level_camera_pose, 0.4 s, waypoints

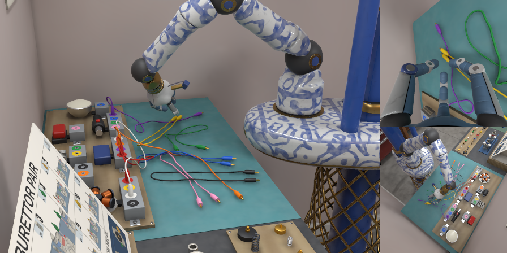R -63 585 1483, 29 71 64, -37 70 -61, 24, tips 0 -20 147, 18 10 147, -17 10 147. Base. Camera 1476, 0 41 91, 100 -1 0
R484646621529571564463570439024t500500500i500500500m500500500 B500500500

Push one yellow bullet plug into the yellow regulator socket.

R486654626534567566470574440025
